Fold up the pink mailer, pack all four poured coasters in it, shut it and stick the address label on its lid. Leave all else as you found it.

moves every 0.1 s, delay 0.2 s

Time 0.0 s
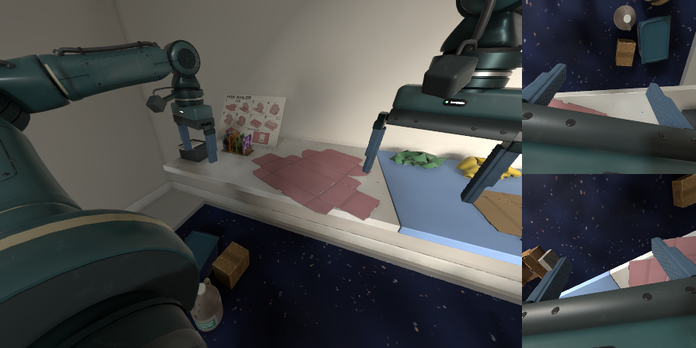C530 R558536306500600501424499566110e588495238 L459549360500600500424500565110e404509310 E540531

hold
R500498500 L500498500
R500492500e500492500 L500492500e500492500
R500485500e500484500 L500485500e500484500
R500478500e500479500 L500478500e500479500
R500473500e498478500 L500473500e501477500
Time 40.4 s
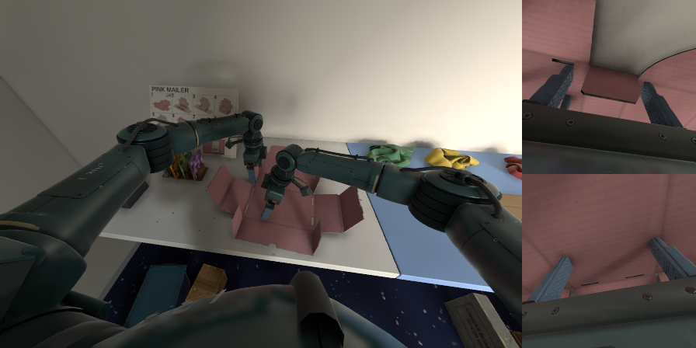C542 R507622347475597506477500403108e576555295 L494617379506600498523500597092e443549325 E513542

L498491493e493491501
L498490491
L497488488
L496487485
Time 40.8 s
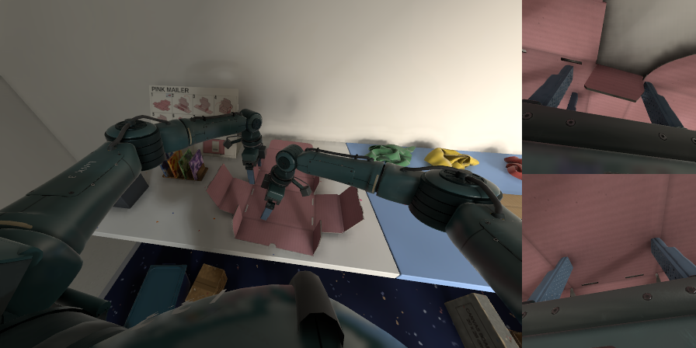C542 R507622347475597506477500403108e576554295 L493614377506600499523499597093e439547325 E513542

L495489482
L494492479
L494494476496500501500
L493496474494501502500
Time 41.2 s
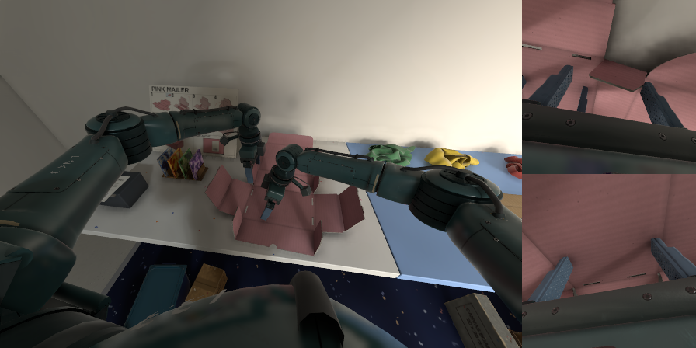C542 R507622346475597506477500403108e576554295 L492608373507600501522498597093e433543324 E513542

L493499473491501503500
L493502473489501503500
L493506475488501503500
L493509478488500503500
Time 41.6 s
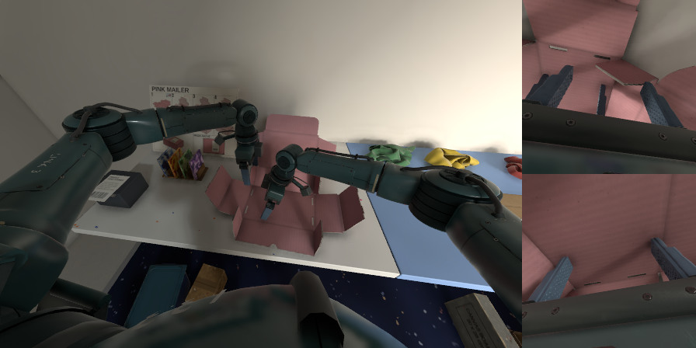C542 R507622347475597506477500403108e576554295 L491604364506600497523501597093e427541323 E513542

L494511482488500503500
L495513487489501503500
L496513492
L497513496494500502500
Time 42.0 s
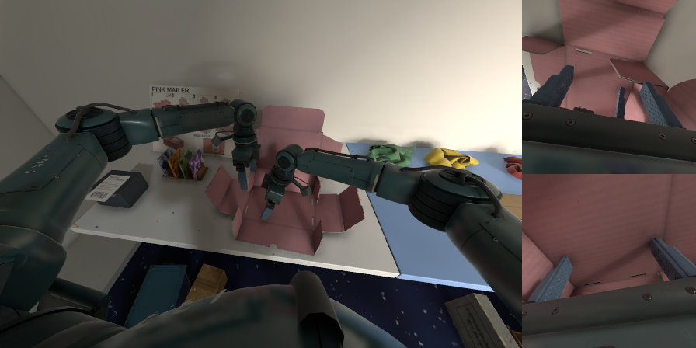C542 R507622347474596506477500403108e576555296 L489602356504599487523512597092e425541323 E513542

Le504501501
hold
hold
R504494500500502499460
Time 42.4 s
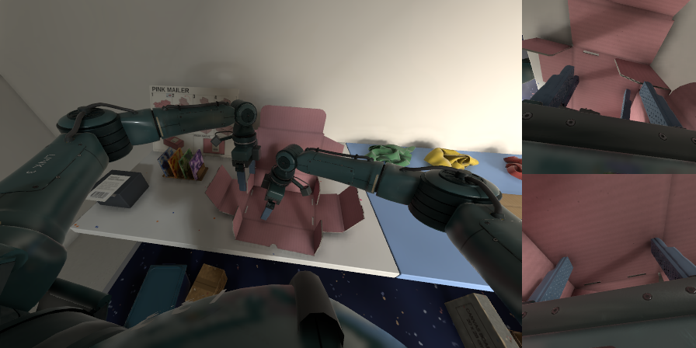C542 R507622347474596506477500403108e576555296 L488602355503599483524515596091e426540323 E513542

R508480497502505498460
R517464490506512496460
R526458482510519495460
R531465476514526500460
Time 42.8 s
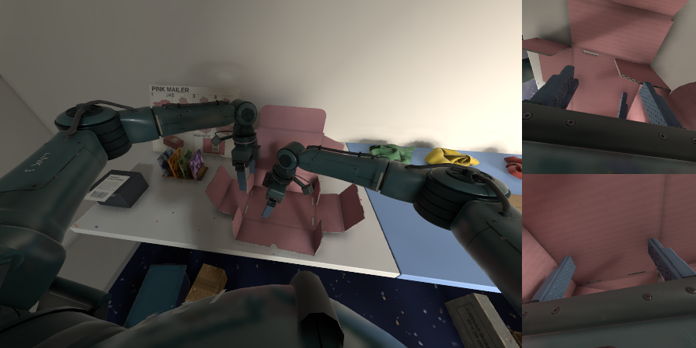C542 R508618346476597508474502403096e579552295 L489602355503599483524515596091e426540323 E513542

R531475472518532505460
R527487472520534510460
R522494473520534514468
R522499473521534516500
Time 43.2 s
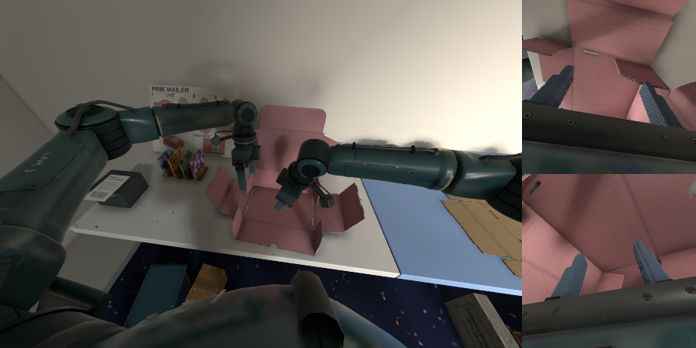C542 R520603336484592535442520421060e597541288 L488602355503599483524515596091e426540323 E513542

R522499474521534516500
R522498474521533516500
R523499474521533516500e497539491
R523504474521532515500e490542493
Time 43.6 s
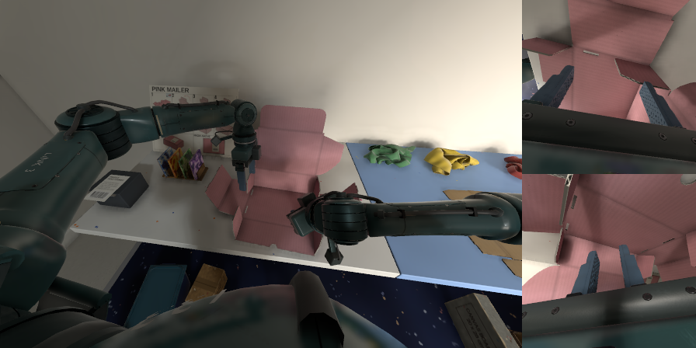C542 R530601324492573568408522466028e607551280 L488602355503599483524515596091e426540323 E513542

R520510477518528513500e486542493
R513520485511518508500e488533493
R506529495505508503500e493521494
R502531500e496514494
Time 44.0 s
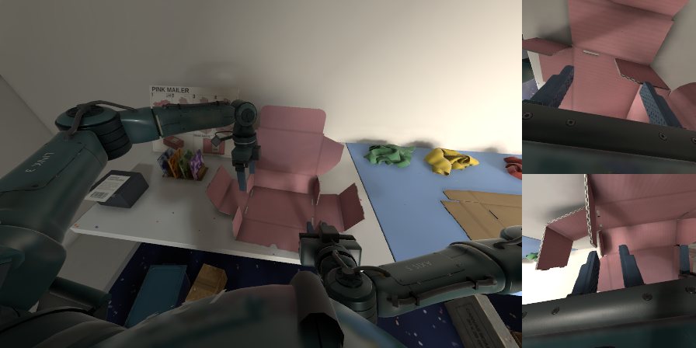C542 R539602312514550585401503514028e605568276 L488602355503599483524515596091e426540323 E513542

R500528501e497510495
R500518501
hold
hold
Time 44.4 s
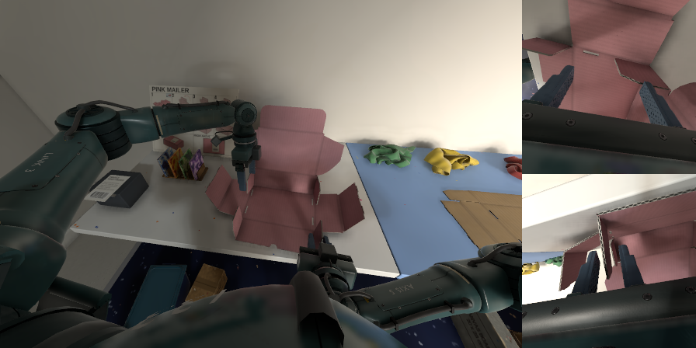C542 R540614310518546587402500521028e603575273 L488602355503599483524515596091e426540323 E513542

hold
hold
R500501502
R500501503
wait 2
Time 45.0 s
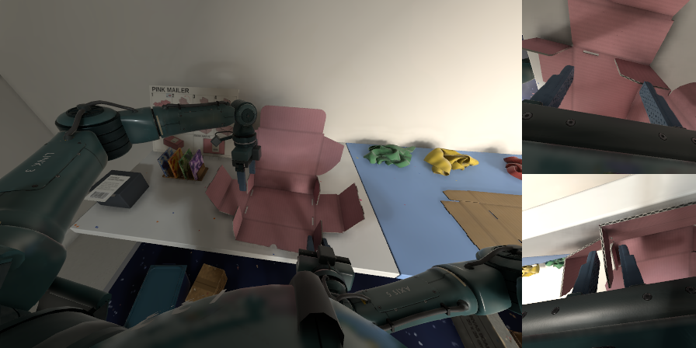C542 R540615310518546587402500521028e603576273 L488602355503599483524515596091e426540323 E513542

hold
R500501502500501500472 L499514500496500501485
R500501502499501500500 L499514501
R500500502495500501500 L499514502
R501498503490500502500 L499512502
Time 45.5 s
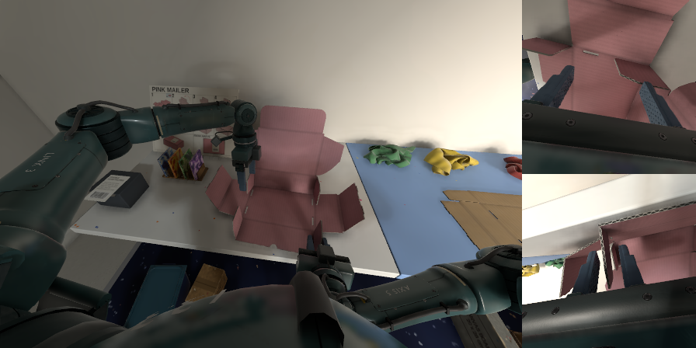C542 R540615311519546587402500521025e603576273 L489602355503599483524515596085e426540323 E513542

R501496506485501503500 L499513502
R501496507482500503500
R502496508481500504500e509483502
R502496508481500504500e508482503
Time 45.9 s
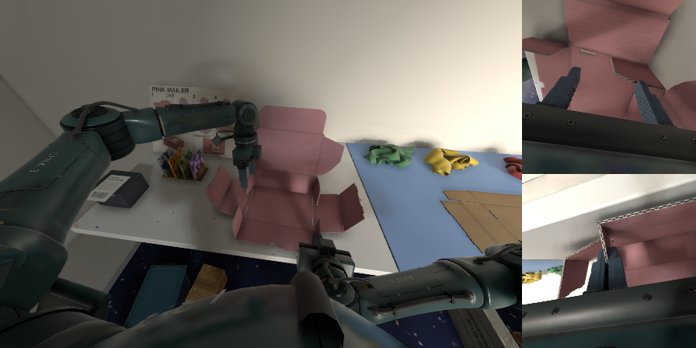C542 R541614312518558580402500522002e605573273 L489603356503598483524516596075e427540323 E513542

R502497509481500504500e506484503
R502498509480501504500
R502498509480501505500
R502499510480501504500
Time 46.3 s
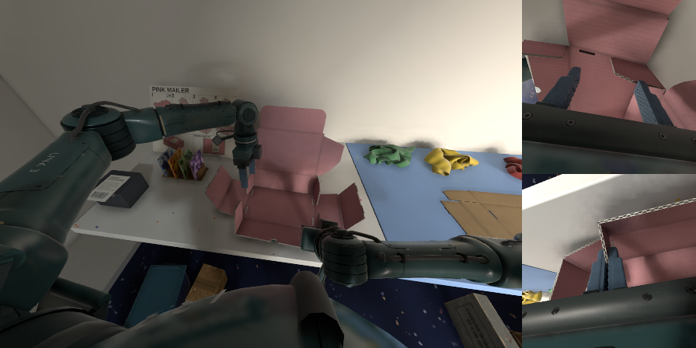C542 R541612315514578561402501521002e608566274 L489603357503599483524516596075e427540323 E513542

R502500510480500504500
R502500510480500504500
R501500510481501504500
R501501510481501504500
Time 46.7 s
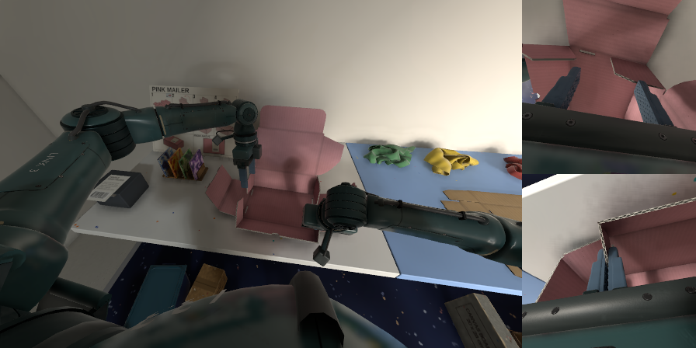C542 R542610318508593536402500521002e609562276 L489602357503599483524516596075e427540323 E513542

R501502510481500504500
R502503511481500504500
R502504511480501504500
R502504510481501504500
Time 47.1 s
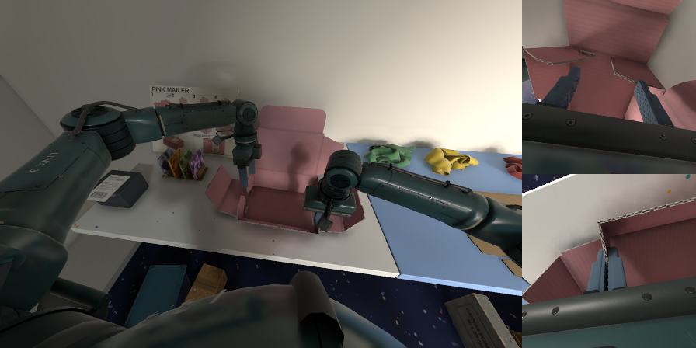C542 R543610322502600508402500522002e605560279 L489602357503599483523516596075e427540323 E513542

R501505510481500504500e482498513 L499511499498500501500
R501506510481500504500 L498510499500500500500
R502506509483500503500 L497511496503500499500
R501506508485500503500 L497513492504499499500
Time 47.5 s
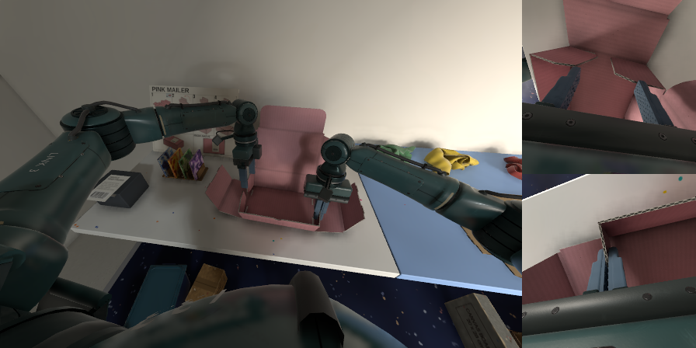C542 R544610325495598479402500522002e599560284 L489603357503599484523515596075e427540323 E513542

R501506507488500502500 L497514490505499499500
R501505505491500502500e486497507 L497515490505499499500
L497514491504500499500
R500503502 L497513493502500499500
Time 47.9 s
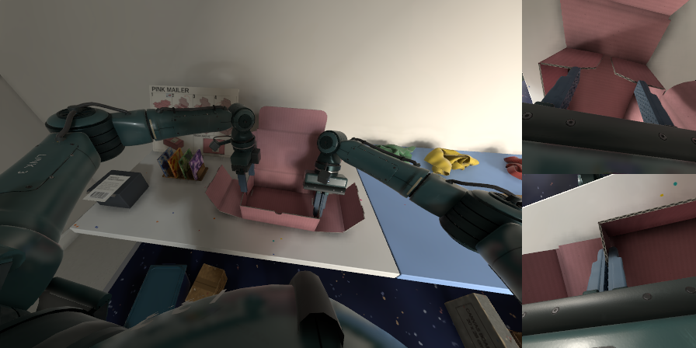C542 R544612328490589456402500522002e589561289 L488604354505600493523505597076e421540321 E513542

L498511496500500500500
hold
hold
R500503501501501500540 L498512496499500501491
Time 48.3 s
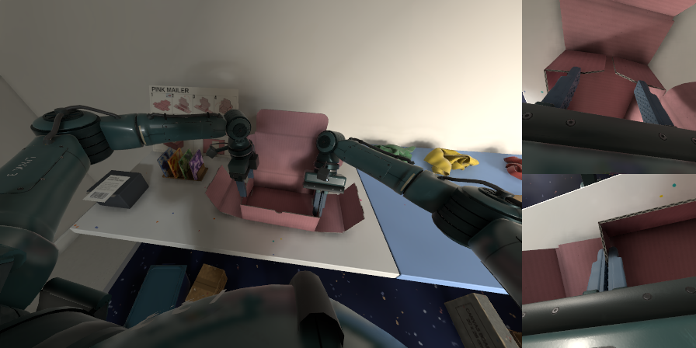C542 R544612328489587452402500522002e587560290 L488606352507600500523499597075e418541320 E513542

R500503501500501500540
R501502501500500500540 L498512496
R501498501501500499540
R502487502505500498536e510484500
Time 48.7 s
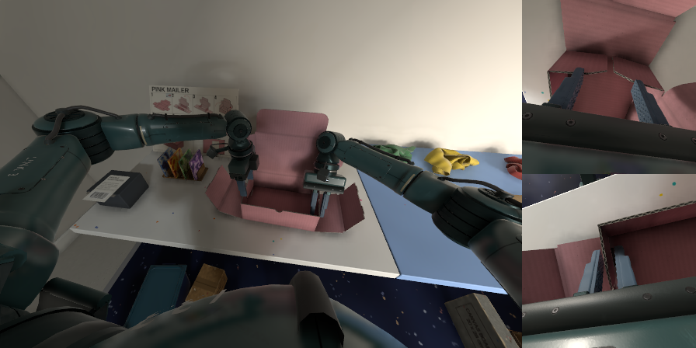C542 R544613328489587452402500522022e587560290 L488606352507600499523499597066e418541320 E513542

R503472504510500498500e519475497
R508460505516500498500e527473492
R515457505520501498500e533476485
R532471504522502500500e544483473
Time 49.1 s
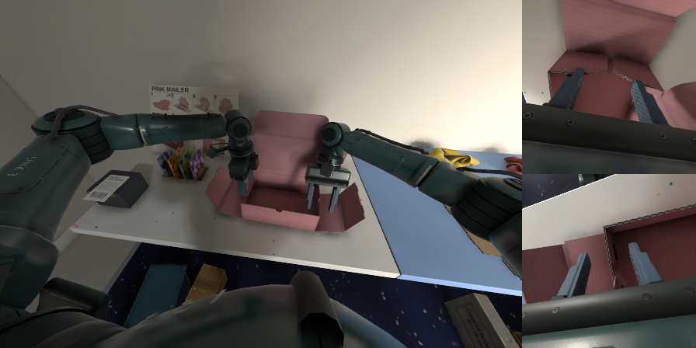C542 R545604329491592462402500522058e591554289 L488606352507600499523499597065e418541320 E513542

R548490504522503503500
R556500503522503504500
R557502502523503505500
R556501502523502505500
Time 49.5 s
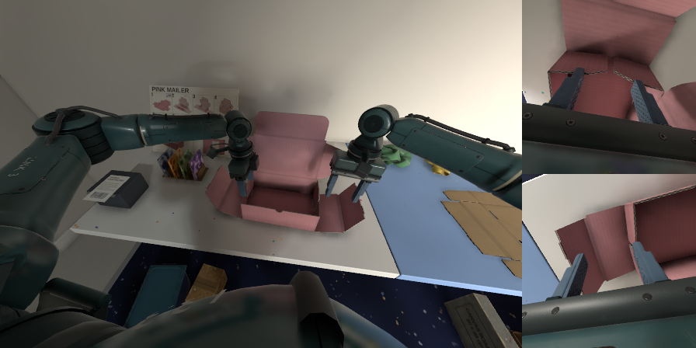C542 R561595331490599494403491524062e609547278 L488606352507600499523500597065e418541320 E513542

R554503503522503505500
R542515503521504509500
R527529503520504514500
R506537504517504517500
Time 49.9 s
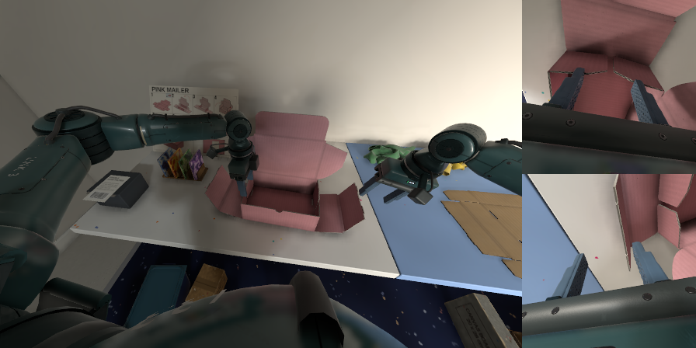C542 R584596331483594528406476522062e627550254 L488606352507600499523499597065e418541320 E513542

R487536505513504518500
R471521507508503517500
R463504508505501516500
R459494509504500516500
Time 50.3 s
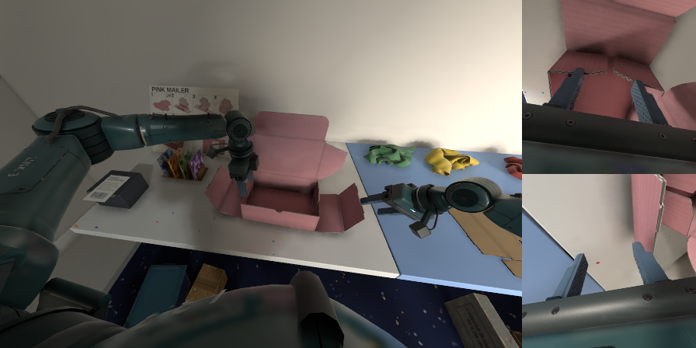C542 R585610333464579549416450519062e631556237 L488606352507600499523500597065e418541320 E513542

R459494509503500516500
R462497510502500511500
R465500511501500505500
R467500511e491506522
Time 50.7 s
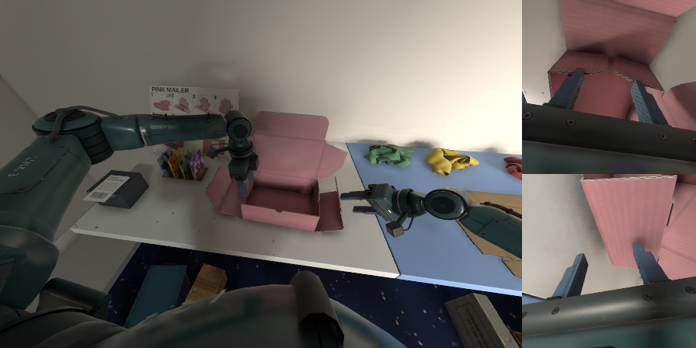C542 R568608337448566554429431516062e629562240 L488606352507600499523500597065e418541320 E513542

R468499510
R470496508
R471494506499500499500
R473494506499500496500
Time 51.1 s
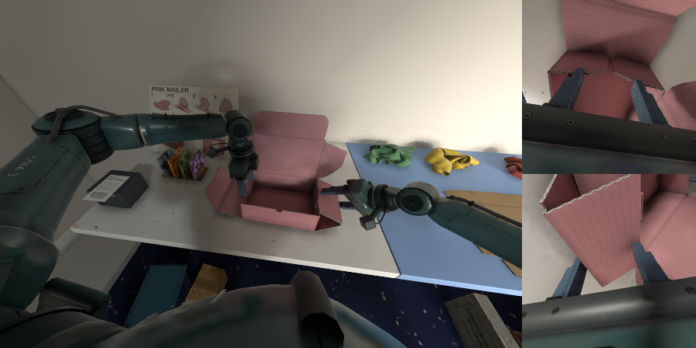C542 R554607341446564554431429515063e625565248 L488606352507600499523499597065e418541320 E513542

R474496506498500492500
R482503506497500482500
R490510506497501471497
R496515506497502464496
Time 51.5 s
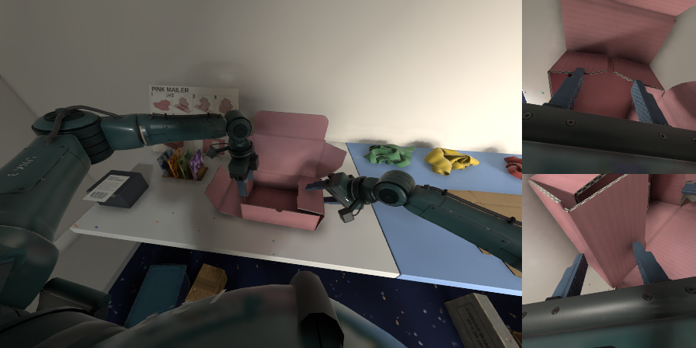C542 R544605343453570553425436517063e621566257 L488606352507600499523499597065e418541320 E513542

R497517506497502463500e465489544
R498517505498501467503e464491538
R500514504498501474500e469492529
R501509503499501485500e481497516
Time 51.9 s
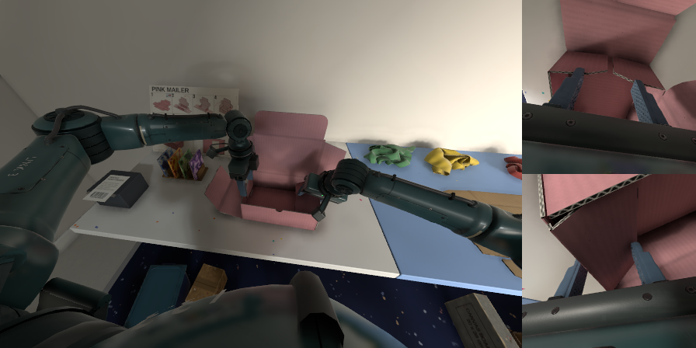C542 R542610345494586550404481521059e609563275 L488606352507600499523499597065e418541320 E513542

R501503502500500494500
hold
hold
hold
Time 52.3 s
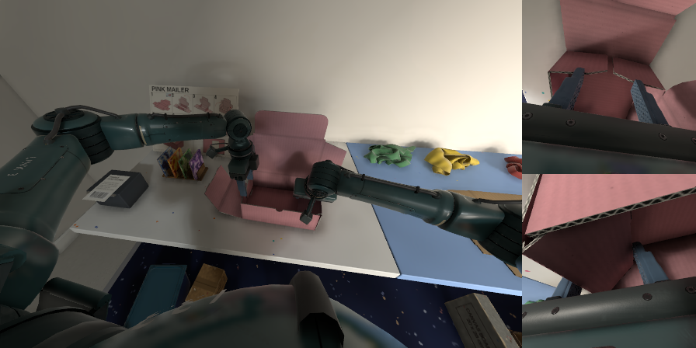C542 R542613346511586549402500522062e600560282 L488606352507600499523499597065e418541320 E513542

hold
hold
R500501500
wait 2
R505502499499500500490
R509504498499500500490
R510505498500500500490
R510506498500501499460
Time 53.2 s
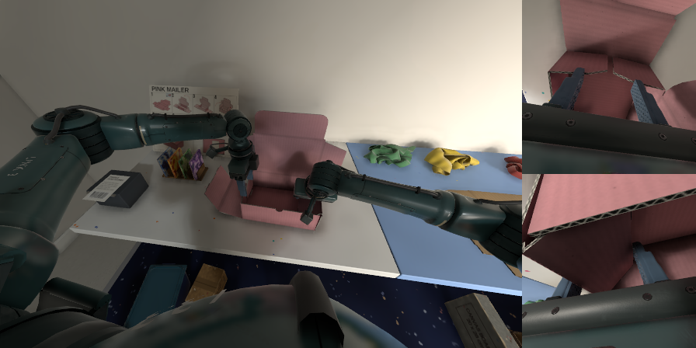C542 R542613346511587549402500522059e601561282 L488606352507600499523499597065e418541320 E513542

R508506499500501499460
R507505499500500500468
R510505500
R508506500
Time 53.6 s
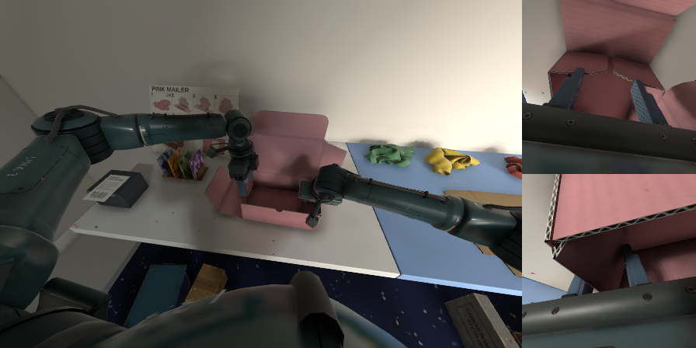C542 R545615345510587549402499522032e603561280 L488606352507600499523499597065e418541320 E513542

R504506501
R502508501
R502512501
R502517501499501499497
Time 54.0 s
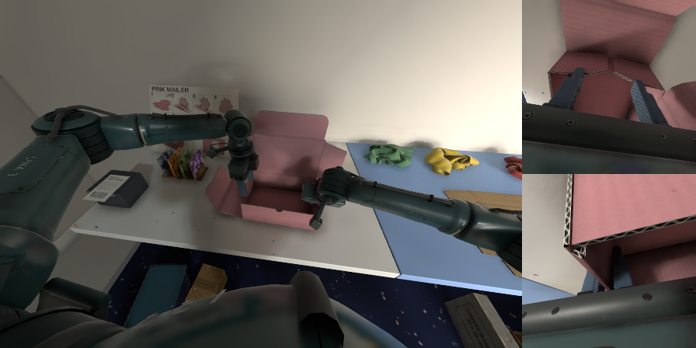C542 R548616345510586549402499521011e605562278 L488606352507600499523499597065e418541320 E513542

R501519501
R501519500
R501521500
R501522500
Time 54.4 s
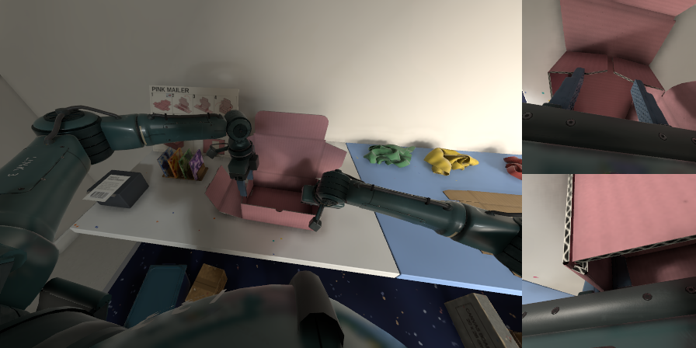C542 R548618345511586550402500521009e605563279 L488606352507600499523499597065e418541320 E513542

R501522500
hold
hold
R502519502500500498514 L499510499499500500497
